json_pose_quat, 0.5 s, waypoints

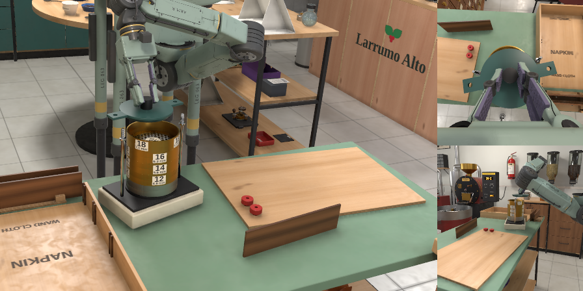R 645 -245 284, 56 3 -83, 5 -100 0, 29. Base. Camera 1925 -721 805, -80 43 -42, 44 90 8
{"arm": {"position": [0.645, -0.245, 0.284], "rotation": [0.009, -0.955, -0.023, -0.295], "gripper": 0.029}, "base": [0.000, 0.000, 0.000]}

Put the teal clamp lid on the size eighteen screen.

{"arm": {"position": [0.666, -0.240, 0.281], "gripper": 0.000}}
